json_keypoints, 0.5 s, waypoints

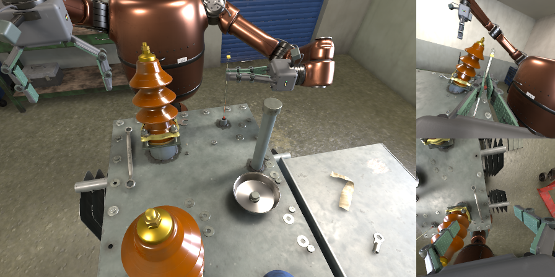R 615 -269 287, 0 0 -100, 0 -100 0, 138. L 529 144 208, -30 -95 0, -95 30 0, 8. Camera 1102 -116 594, -65 21 -73, 30 95 1
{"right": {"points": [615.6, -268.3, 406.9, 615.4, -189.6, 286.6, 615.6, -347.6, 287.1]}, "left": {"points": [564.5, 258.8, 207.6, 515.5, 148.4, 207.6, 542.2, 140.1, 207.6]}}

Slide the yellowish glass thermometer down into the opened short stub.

{"right": {"points": [615.6, -268.3, 407.1, 615.4, -189.7, 286.9, 615.5, -347.7, 287.4]}, "left": {"points": [563.9, 258.7, 122.6, 518.6, 147.1, 122.4, 537.7, 141.1, 122.5]}}
